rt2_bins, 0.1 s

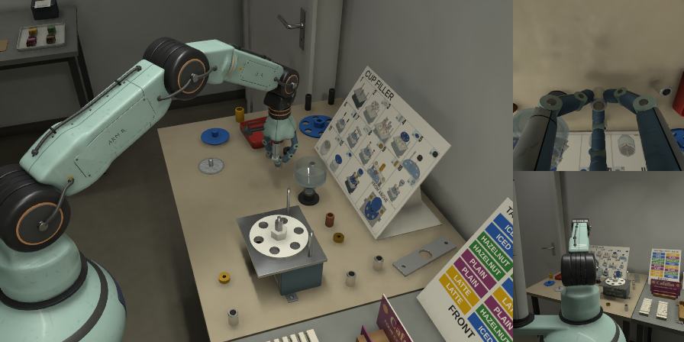R 650 90 884, 1 1 -100, 79 61 1, 16, tips 0 -15 146, 14 8 146, -14 8 146. Base. Camera -90 -744 1727, 49 61 -62, 78 -63 -2

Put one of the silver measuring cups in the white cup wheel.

0 123 119 144 128 129 126 253 128 128 128 128 128 128 128 128 128 128 128 128
